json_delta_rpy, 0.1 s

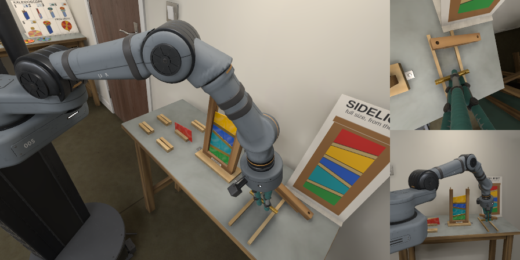R 749 175 48, 30 13 -94, 95 2 31, 14. Base. Camera 627 -220 591, -23 74 -63, 94 34 7

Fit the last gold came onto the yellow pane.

{"arm": {"position": {"x": -11.7, "y": 4.7, "z": 18.2}, "rotation": {"roll": 0.3, "pitch": -1.7, "yaw": -0.9}, "grip": 0.08}}
